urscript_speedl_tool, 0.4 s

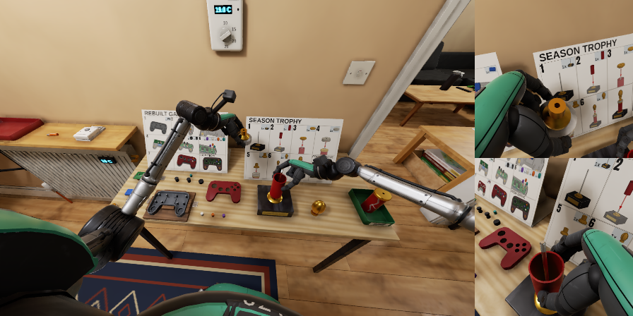R 156 477 361, -57 80 -17, -30 0 96, 40, tips 15 18 124, 24 74 126, 6 72 125, -10 42 56, -22 41 51. L 19 346 458, 59 81 -6, -10 0 -99, 34, tips 15 -13 124, 15 -79 125, 6 -45 63, -10 -43 56, -22 -42 51. Base. Camera 627, -1 70 72, 100 1 0

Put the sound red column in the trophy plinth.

speedl(in_tool([0.000, -0.001, 0.007, 0.00, 0.02, 0.00]), a=5) # right
rq_move(187) # right
set_thumb([0.000, 0.000, 0.000]) # right
set_index([0.000, 0.000, 0.000]) # right
set_middle([0.000, 0.000, 0.000]) # right
set_ring([0.000, 0.000, 0.000]) # right
set_little([0.000, 0.000, 0.000]) # right
speedl(in_tool([0.000, 0.000, 0.000, 0.00, 0.00, 0.00]), a=5) # left
rq_move(205) # left
set_thumb([0.000, 0.000, 0.000]) # left
set_index([0.000, 0.000, 0.000]) # left
set_middle([0.000, 0.000, 0.000]) # left
set_ring([0.000, 0.000, 0.000]) # left
set_little([0.000, 0.000, 0.000]) # left
set_base([0.000, 0.000, 0.000])
